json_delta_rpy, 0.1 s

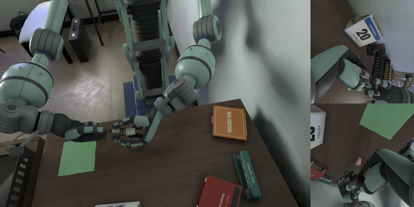R 661 -191 137, 14 99 -2, -18 1 -98, 9, tips 13 29 124, 18 63 125, 7 44 70, -10 41 62. L 667 -151 136, -12 -99 1, -76 10 65, 16, tips 16 -30 124, 24 -61 125, 7 -61 125, -10 -43 56. Camera 914 -48 598, -57 3 -82, 15 99 -7

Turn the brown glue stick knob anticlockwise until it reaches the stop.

{"right": {"grip": 0.00, "thumb": {"thumb_x": -0.2, "thumb_y": -5.5, "thumb_z": 0.9}, "index": {"index_x": -1.3, "index_y": 5.4, "index_z": 1.4}}, "left": {"grip": 0.01}}
